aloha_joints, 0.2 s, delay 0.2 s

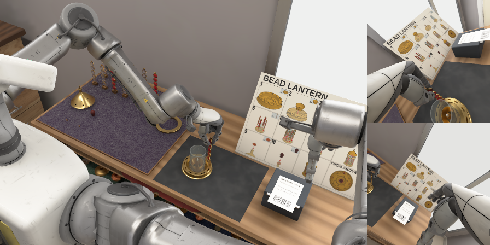R joints 62 121 -60 109 -71 52 -172, 474 -500 322, -1 0 -100, 100 0 -1, 104, tips 9 -10 133, 25 112 135, 6 113 135, -11 113 131. L joints 106 21 -112 103 45 -41 100, 598 -178 111, 3 -3 -100, -82 57 -4, 0, tips 17 -40 134, 18 -60 136, 7 -49 68, -11 -47 60. Torso joints 678. Base. Camera -176 -509 939, 65 37 -67, 50 -86 2
[1.844, 0.369, -1.950, 1.797, 0.783, -0.722, 1.750, 0.00, 0.017, -0.040, 0.134, 0.018, -0.060, 0.136, 0.007, -0.049, 0.068, -0.011, -0.047, 0.060, 1.082, 2.115, -1.054, 1.897, -1.238, 0.901, -3.001, 1.00, 0.009, -0.010, 0.133, 0.025, 0.112, 0.135, 0.006, 0.113, 0.135, -0.011, 0.113, 0.131, 0.678, 0.000, 0.000, 0.000]

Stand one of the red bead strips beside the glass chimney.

[1.844, 0.369, -1.950, 1.796, 0.783, -0.722, 1.750, 0.10, 0.016, -0.031, 0.134, 0.017, -0.069, 0.135, 0.007, -0.048, 0.073, -0.011, -0.044, 0.067, 1.082, 2.115, -1.054, 1.897, -1.238, 0.901, -3.001, 1.00, 0.009, -0.010, 0.133, 0.025, 0.112, 0.135, 0.007, 0.113, 0.135, -0.011, 0.113, 0.131, 0.678, 0.000, 0.000, 0.000]
